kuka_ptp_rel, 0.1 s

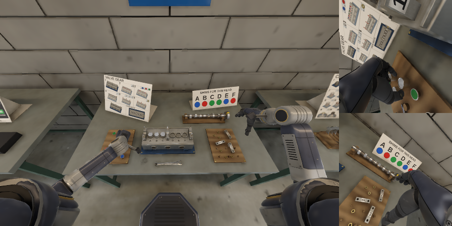R joints 82 49 -64 104 49 -81 2, 467 -390 247, 0 0 -100, 100 0 0, 96, tips 15 -12 123, 21 106 124, 4 106 125, -13 107 122, -28 104 102. L joints 79 42 -116 95 -8 -59 34, 468 310 49, 8 49 -87, -99 16 0, 25, tips 15 -19 125, 15 -75 126, 7 -43 74, -10 -40 66, -21 -39 59. Torso joints 684. Base. Head 0 49. Camera 111 0 742, 66 0 -75, 0 -100 0

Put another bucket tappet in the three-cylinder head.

L: PTP_REL {A1 -0.03, A2 -0.29, A3 -0.18, A4 -0.57, A5 -0.43, A6 0.39, A7 0.30}
L: GRIP(25.0)
